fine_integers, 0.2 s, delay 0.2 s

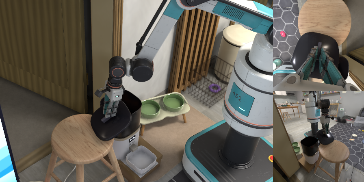R 601 -331 568, 13 -2 -99, -15 -99 0, 13. Camera 1275 722 1851, -45 -58 -68, -82 57 6
60056,-33128,56832,31136,-2406,2029,1275

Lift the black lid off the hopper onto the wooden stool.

65216,-30946,56175,30853,-969,5197,27
